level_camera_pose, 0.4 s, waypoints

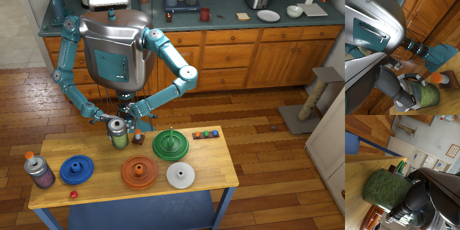R -260 1192 917, 46 38 -80, 87 -1 50, 89, tips 15 -7 124, 21 97 126, 5 98 126. L -188 1076 927, -32 95 -5, 26 4 -96, 96, tips 16 11 123, 21 -103 125, 4 -106 125. Base. Camera 1272, 2 75 67, 100 -3 0
R435798479546538420587499550089t500500500i500500500m500500500 L453769482468595495526504404096t500500500i500500500m500500500 B500500500

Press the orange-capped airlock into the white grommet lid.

R435798479546538420587500550074t499521503i499479501m501491500 L462786484458590489524500403096t501500501i500498499m499499500
